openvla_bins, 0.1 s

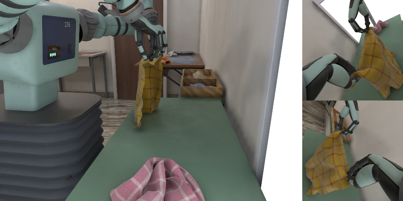R -10 -121 642, 1 96 29, 81 -17 55, 0, tips 13 36 102, 18 48 104, 3 47 103. L 19 -172 811, 1 96 29, -64 -22 74, 0, tips 13 -36 102, 17 -48 105, 3 -48 104. Base. Camera 297, -1 -96 -29

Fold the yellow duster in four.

134 130 127 128 128 128 0 128 128 128 128 128 128 128 128 128 134 130 127 128 129 128 0 128 128 128 128 128 128 128 128 128 128 128 128
